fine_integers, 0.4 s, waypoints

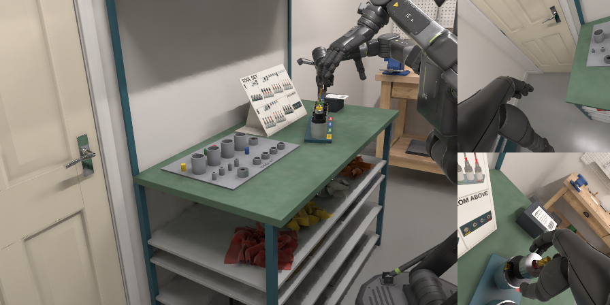R 372 -635 152, 0 0 -100, -31 -95 0, 56, tips 14 12 125, 24 83 125, 6 82 126, -10 41 63, -22 40 56. L 406 291 422, 0 0 -100, -97 -25 0, 96, tips 15 12 123, 21 -106 124, 4 -106 125, -13 -107 122, -28 -104 102. Base. Camera 573 1453 668, 12 -92 -37, -99 -11 -5
37155,-63517,15210,31004,-4893,-62,5584,1364,1164,12457,2415,8256,12524,625,8240,12561,-1040,4112,6261,-2184,3986,5643,40641,29051,42248,-24787,19264,22,9600,1505,1199,12309,2110,-10567,12423,397,-10621,12530,-1254,-10691,12154,-2814,-10437,10222,0,0,0

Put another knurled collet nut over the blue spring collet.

37031,-63563,15271,31381,-759,-42,5403,1524,1249,12454,2364,8226,12539,668,8146,12484,-1040,4130,6544,-2101,3973,5886,40526,29023,42295,-24787,19257,16,9600,1502,1198,12309,2111,-10564,12424,396,-10618,12530,-1256,-10691,12154,-2815,-10435,10223,-2,3,-3
